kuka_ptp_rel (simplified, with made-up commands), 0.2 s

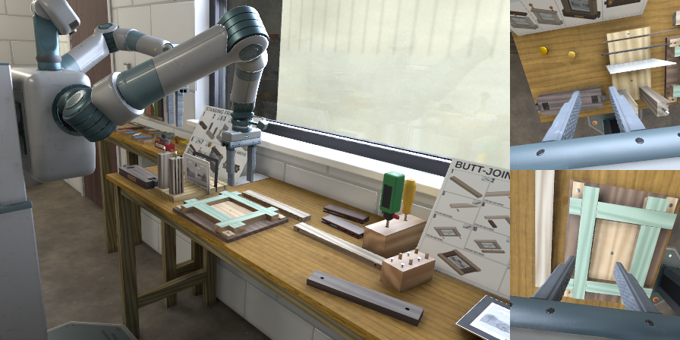R joints -47 138 32 119 -72 55 -34, 519 -303 117, 0 0 -100, -100 1 0, 70. L joints 122 29 -107 112 -65 80 76, 519 99 248, 0 0 -100, -2 -100 0, 51. Torso joints 662. Base. Camera -312 -1273 529, 65 71 -28, 74 -67 4

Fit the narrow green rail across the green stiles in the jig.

END
